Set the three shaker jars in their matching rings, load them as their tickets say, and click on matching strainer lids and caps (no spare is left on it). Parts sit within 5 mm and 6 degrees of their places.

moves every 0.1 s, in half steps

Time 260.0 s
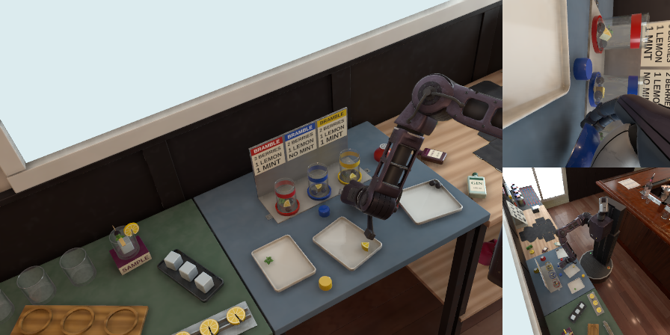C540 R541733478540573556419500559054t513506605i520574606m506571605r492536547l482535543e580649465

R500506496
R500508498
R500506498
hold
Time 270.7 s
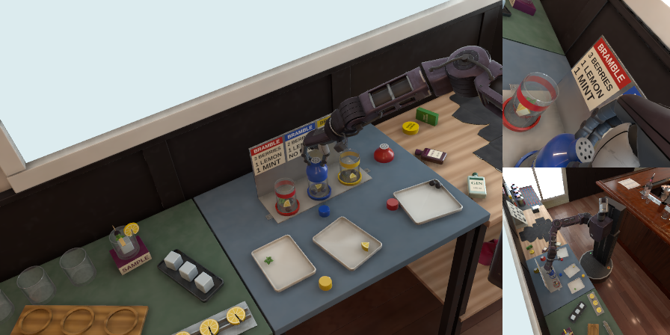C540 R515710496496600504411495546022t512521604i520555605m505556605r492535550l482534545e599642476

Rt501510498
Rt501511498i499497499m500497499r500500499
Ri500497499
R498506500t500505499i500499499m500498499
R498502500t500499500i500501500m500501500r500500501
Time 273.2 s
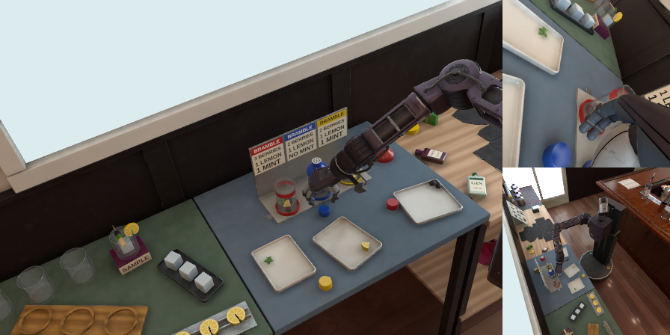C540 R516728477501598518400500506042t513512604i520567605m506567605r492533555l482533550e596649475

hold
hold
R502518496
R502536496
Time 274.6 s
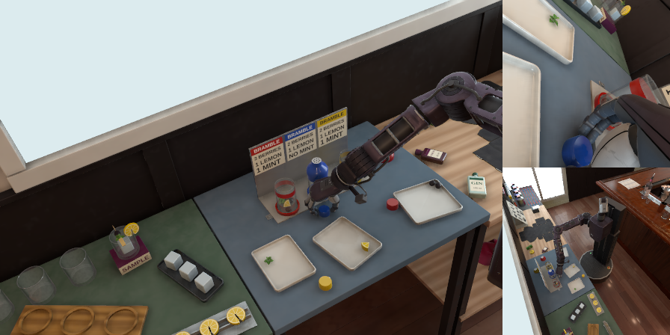C540 R517736477501598518400500506034t513516604i520563605m506563605r492533555l482533550e595656474

Rt499504500i500496500
Ri500496500m500496500
Rt500499500i500496500m500495500
Rt500502500i500501500m500499500
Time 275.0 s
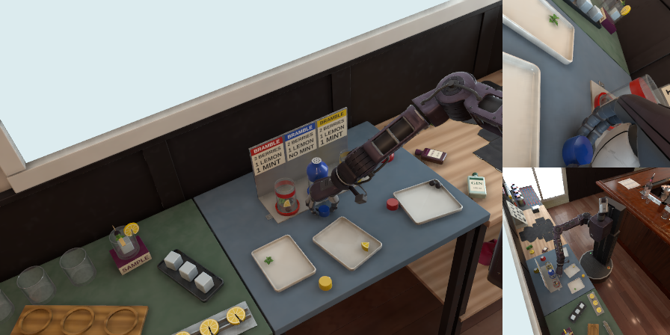C540 R517736477501598518400500506028t512518605i520559605m506558605r492533555l482533550e595656474

Rt501509498i500499500m500498499r500500499l500500499
Rt501515497i499496499m499497498r500500497l501500498
Rt501514497m499495498
Ri499493499m500493498l501501498
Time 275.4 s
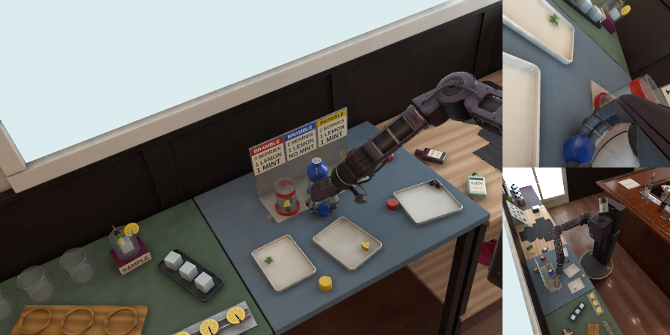C540 R517736477501598518400500506026t513521604i520560605m505559605r492533553l482533548e595656474

Rm500492498r500500498l501500498
Rr500500498l500500498
Rm500493498r500500498l500500498
R500488496
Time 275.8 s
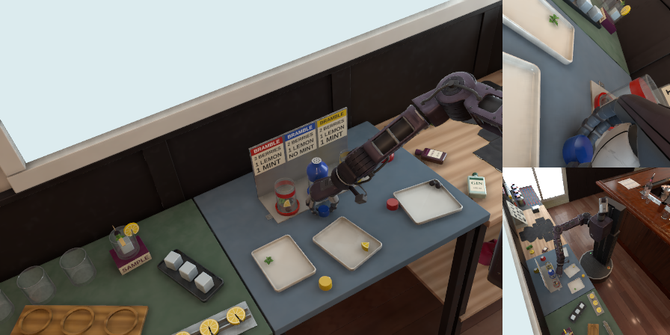C540 R517736476501598517400500506025t513521604i520559605m505558605r492533551l482533545e595656474

R502468496r500500498l500500498e504472504
R502444496500506500500e508456506
R500422496500516500500
R498408500500524500500r499501499l500501499
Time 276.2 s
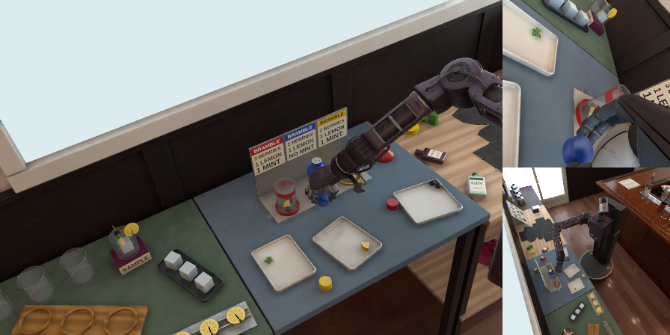C540 R517726476502598517401500512025t513521604i520559605m505558605r492533549l482533544e597649475

R498404508500526500500
R497408522500526500500
R497416542500526500500
R494432560500524500500t500513497r500501499l500501499
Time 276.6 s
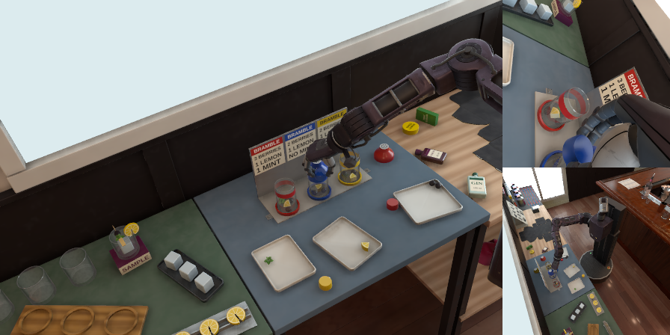C540 R516705483505599516405499532025t513521604i520559605m505558605r491534548l482534543e599638475

R492448573500522500500
R494472564500514500500
R495494546502506500500
R496506526
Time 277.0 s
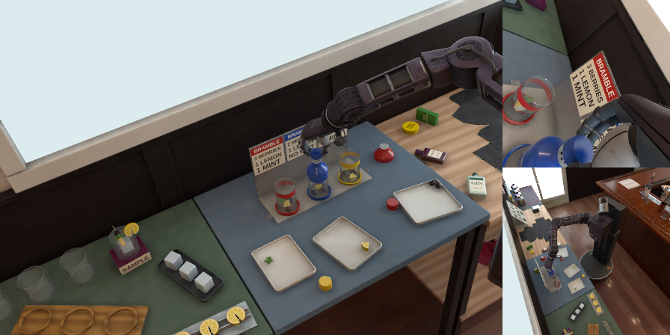C540 R515701496507598516408500540025t512521604i520559605m505558605r491535547l482535542e598636475

R498506508
hold
hold
R500498498
R500502498
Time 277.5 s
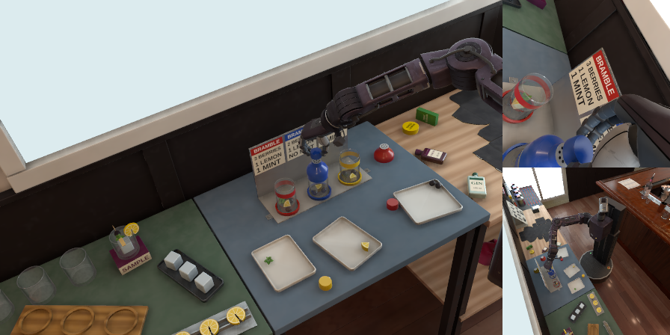C540 R515701496507598516408499540025t512521604i520559605m505558605r492535547l482535542e598637475

R500506498
R500510496
R500510496
R500510496
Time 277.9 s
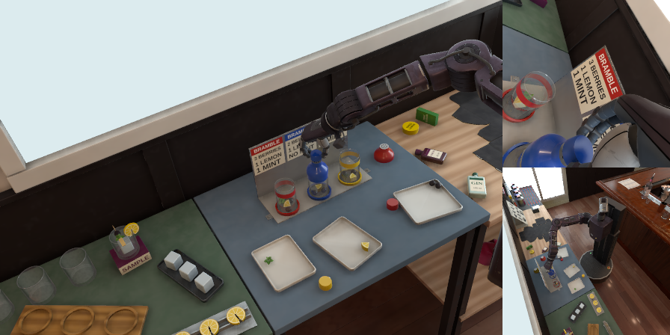C540 R515703496507598516408499540025t512521604i520559605m505558605r491535547l482535542e598638475

R502510498
R502510498
R500512498
R500512498
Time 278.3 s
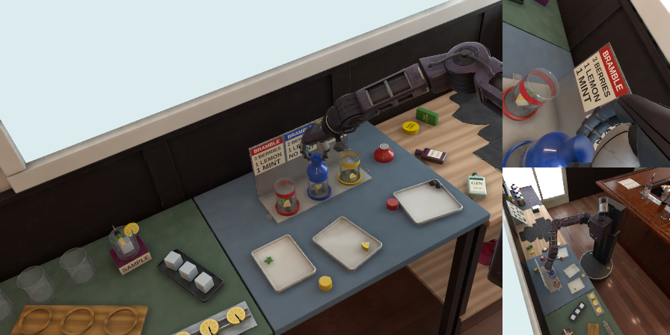C540 R516705496507598516408499540025t512521604i520559605m505558605r491535547l482535542e597640475

R500510498
R500508498
R500510498
R500512498
